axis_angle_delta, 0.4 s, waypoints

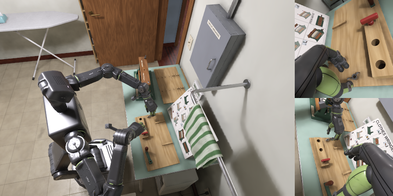R 341 -259 291, 1 0 -100, 82 57 1, 96, tips 15 -12 123, 21 106 124, 4 106 125, -13 107 122, -28 104 102. L 546 -51 65, 0 0 -100, -19 98 0, 28, tips 15 -25 124, 23 -68 125, 6 -68 125, -10 -40 66, -21 -39 60. Base. Camera 216 -642 1212, 27 52 -81, 91 -42 3

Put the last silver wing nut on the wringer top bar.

right rotation: -0.83 -0.55 0.08 0.1
left position: -0.1 -0.2 -4.1; gripper: 2.8; thumb: 0.1 0.0 0.0; index: 0.0 0.0 0.0; middle: 0.0 0.0 0.0; ring: 0.0 0.0 0.0; little: 0.1 0.0 -0.1
base: 0.0 0.0 0.0
